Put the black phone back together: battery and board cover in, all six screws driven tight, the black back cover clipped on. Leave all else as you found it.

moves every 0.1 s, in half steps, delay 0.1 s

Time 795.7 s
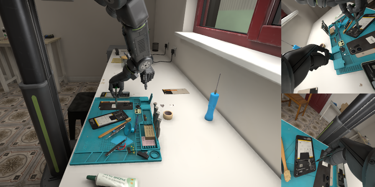C527 R474581408494600503405493531002t513531605i520546605m505547606r492534552l482534547e483481361 L506583446495600499462499592000t528435579i524411604m505467554r492468549l482469546e462491510

R497500495500588500500e460490443
R497500495500584500500
R497500495500582500500
R494500497500578500500
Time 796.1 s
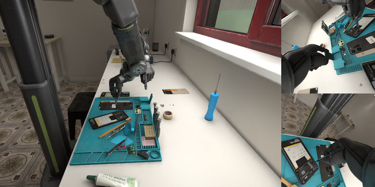C527 R473581408495600506429493571002t513531605i520546605m505547606r492534552l482534547e477479352 L506583447495600499462499592000t528435579i524411604m505467554r492468549l482469546e462491510

R494500497500576500500
R494500497500572500500
R494500497500568498500
R494500499500562498500
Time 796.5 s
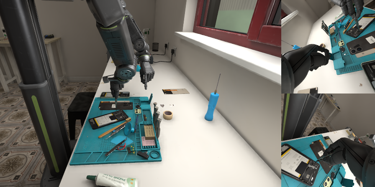C527 R473581408498600507463493593002t513531605i520546605m505547606r492534552l482534547e470478345 L505583446495600499462499592000t528435579i524411604m505467554r492468549l482469546e462491510

R494500499500558500500
R494500499500554500500
R494500501500552500500
R494500501500550500500
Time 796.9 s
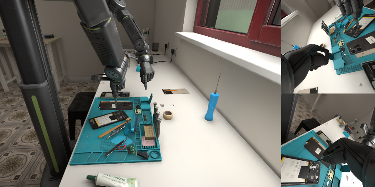C527 R472581408500600507493493599002t513531605i520546605m505547606r492534552l482534547e464478341 L505583447495600499462499592000t528435579i524411604m505467554r492468549l482469546e462491510

R494500501500550500500
R494500501498548500500
R496500501498548500500
R496500501500550498500
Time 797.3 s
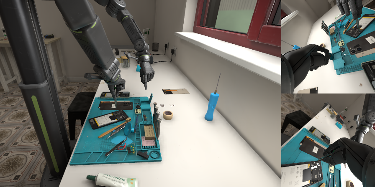C527 R472581408502600506520493598002t513531605i520546605m505547606r492534552l482534547e458480338 L505583446495600499462499592000t528435579i524411604m505467554r492468549l482469546e462491510

R496500501500552498500
R494500501500560498500
R493500503500568500500e450524494
R493500503500578500500
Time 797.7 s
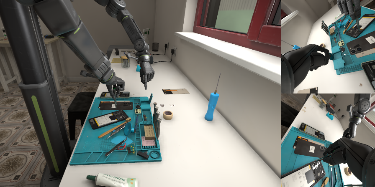C527 R471581408504600506549493587002t513531605i520546605m505547606r492534552l482534547e449483336 L505583446495600499462499592000t528435579i524411604m505467554r492468549l482469546e462491510

R495500503500582500500
R495500505500584498500
R495500505498582498500
R495500505498580498500
